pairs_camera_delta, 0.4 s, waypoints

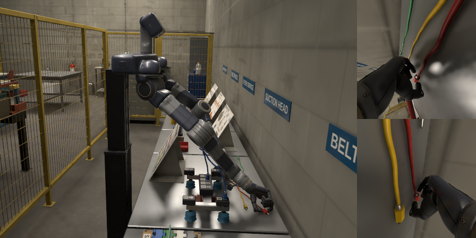R 391 420 1348, 19 79 -58, 93 4 35, 18, tips 17 24 106, 17 70 107, 6 44 74, -10 40 66, -21 39 60. L 234 310 1795, -44 49 75, -86 1 -51, 18, tips 17 -24 107, 17 -69 107, 6 -44 74, -10 -41 66, -21 -39 59. Base. Camera 1569, 2 -97 -23

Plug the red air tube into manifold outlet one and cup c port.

R: position x=+0 y=+5 z=+1 rotation rx=+0.0 ry=-0.1 rz=+0.0 grip=+1 thumb thumb_x=+1 thumb_y=+0 thumb_z=+0 index index_x=+0 index_y=+0 index_z=+0 middle middle_x=+0 middle_y=+0 middle_z=-1 ring ring_x=+0 ring_y=+0 ring_z=+0 little little_x=+0 little_y=+0 little_z=+0 | L: position x=-1 y=+3 z=+1 rotation rx=-0.2 ry=+0.1 rz=+0.0 grip=+1 thumb thumb_x=+0 thumb_y=+0 thumb_z=+0 index index_x=+0 index_y=-2 index_z=+1 middle middle_x=+0 middle_y=+0 middle_z=+0 ring ring_x=+0 ring_y=+0 ring_z=+0 little little_x=+0 little_y=+0 little_z=+0 | base forward=+0 left=+0 turn_left=+0.0
